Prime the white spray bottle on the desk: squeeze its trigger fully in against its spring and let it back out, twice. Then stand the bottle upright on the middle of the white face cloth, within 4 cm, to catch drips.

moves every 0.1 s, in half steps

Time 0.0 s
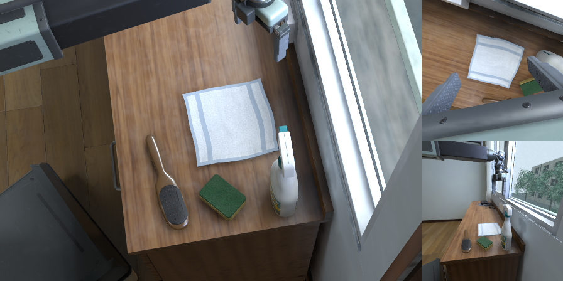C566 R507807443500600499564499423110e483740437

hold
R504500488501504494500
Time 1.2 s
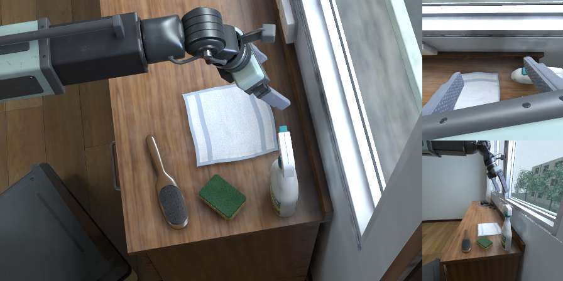C566 R513799412546588510534493406100e458740404

R500466440511518473500
R495466440511518473500
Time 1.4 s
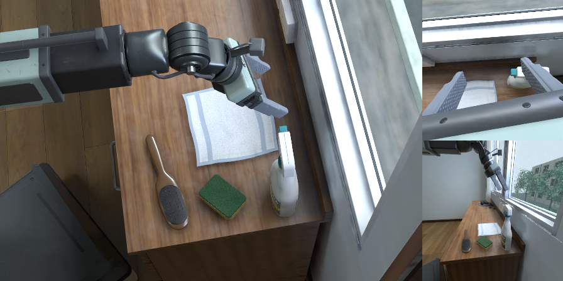C566 R513797407553584511529494405091e452740398

R491462438509518474500
R489460437509518474500
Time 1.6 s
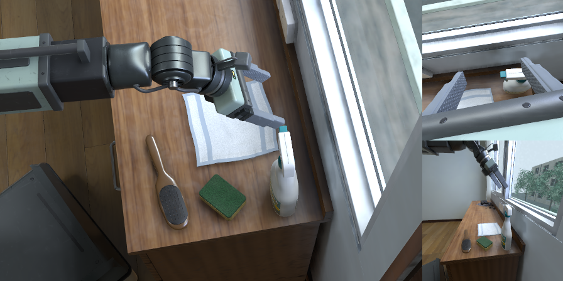C566 R511792399563577510520495402091e445740393

R487456439511516473490
R484458445509516474500
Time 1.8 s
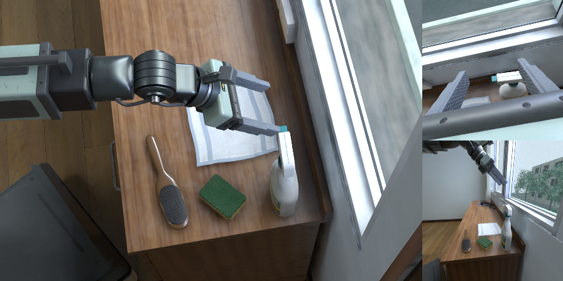C566 R510787392571570509514498401081e439740388

R483462451507514478500
R489474466506510484500
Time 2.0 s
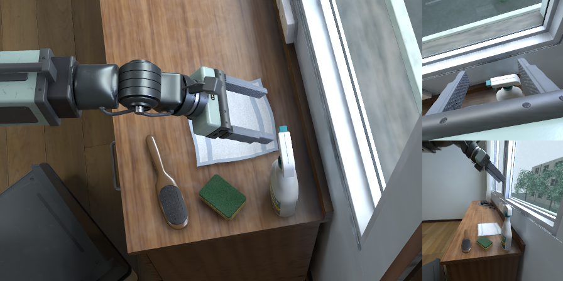C566 R508783387576564507509500400081e433740384

R495488486
hold
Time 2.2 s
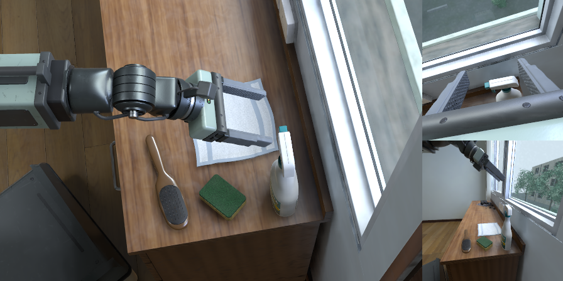C566 R508783386578563507508500400081e431741383

hold
R500500500
R500502500
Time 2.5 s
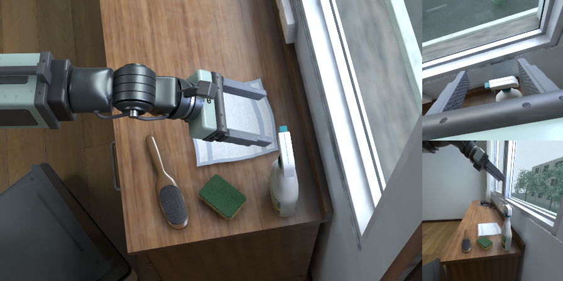C566 R508783387578563507508500400081e431741383

R500510500e501508502
R500520500e501520502
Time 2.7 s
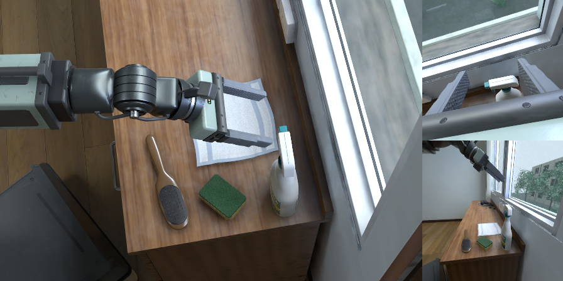C566 R508784387578563506508500400081e431741383

R500530500e500530500
R500538500e500538500
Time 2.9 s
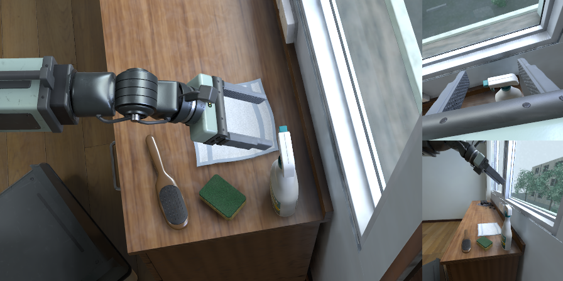C566 R508788387578563506508500400081e431744383

R500546500e503542501
R500554500e506544501
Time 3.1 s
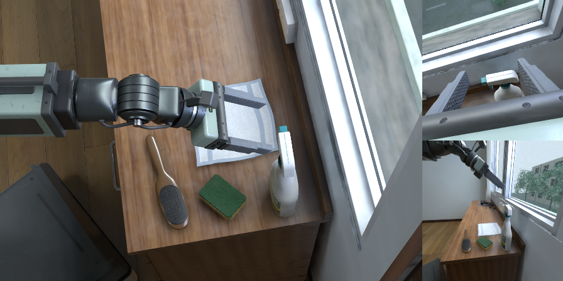C566 R508791387577563506508500400081e431749383

R500556500e506544501
R500552500e504544502
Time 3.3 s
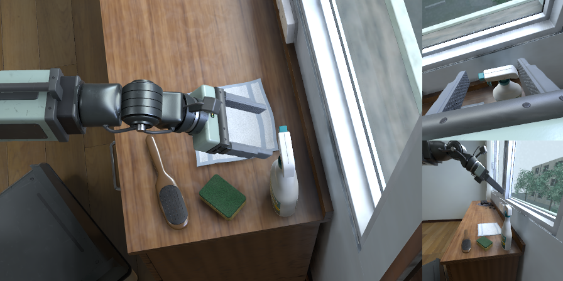C566 R508798387576564506508500400081e432754383

R500552500e503544501
R500550500e503544501
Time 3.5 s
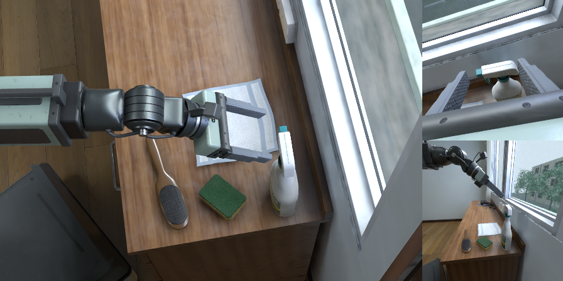C566 R508804387576564506508500400081e432759383

R500548500e500544500
R500548500e500544500
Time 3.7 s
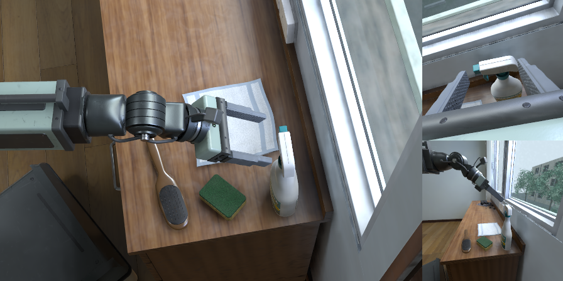C566 R508808387576564506508500400081e432764383

R500548500e500544500
R500552500e503544501
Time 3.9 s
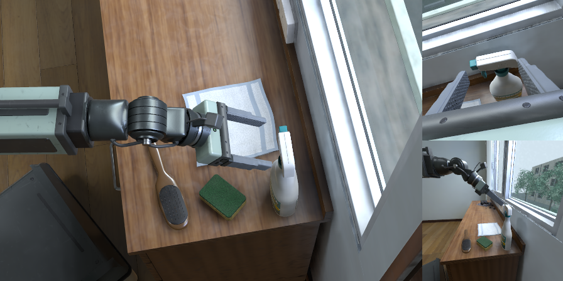C566 R508813387576564506508500400081e432769383

R500552500e503544501
R500550500e501544502
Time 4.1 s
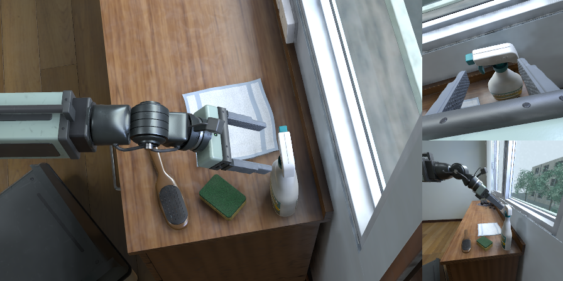C566 R508819387576564506508500400081e432774383

R500548500e500542500
R500548500e500544500
